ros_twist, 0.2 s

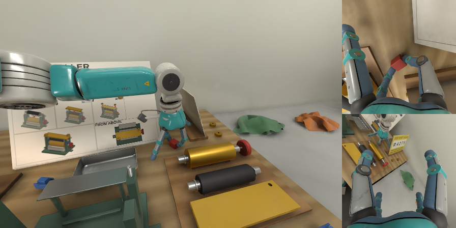R 418 -255 310, 48 74 -47, 83 -56 -5, 126, tips 0 -73 123, 72 0 123, 0 72 123, -72 0 123. L 492 143 24, 12 -4 -99, 33 94 1, 25, tips 0 19 123, 96 0 109, 0 -19 124, -96 0 109. Camera 162 32 294, 84 31 -44, 35 -94 0

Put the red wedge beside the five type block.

right_twist: {linear: {x: 0.000, y: 0.000, z: 0.000}, angular: {x: 0.00, y: 0.00, z: 0.00}}
right_gripper: {position: 0.126}
right_thumb: {thumb_x: 0.000, thumb_y: 0.000, thumb_z: 0.000}
right_index: {index_x: 0.000, index_y: 0.000, index_z: 0.000}
right_middle: {middle_x: 0.000, middle_y: 0.000, middle_z: 0.000}
right_ring: {ring_x: 0.000, ring_y: 0.000, ring_z: 0.000}
left_twist: {linear: {x: -0.002, y: -0.003, z: 0.033}, angular: {x: 0.00, y: 0.00, z: 0.00}}
left_gripper: {position: 0.010}
left_thumb: {thumb_x: 0.000, thumb_y: -0.002, thumb_z: -0.008}
left_index: {index_x: 0.000, index_y: 0.000, index_z: 0.000}
left_middle: {middle_x: 0.000, middle_y: 0.012, middle_z: -0.013}
left_ring: {ring_x: 0.000, ring_y: 0.000, ring_z: 0.000}
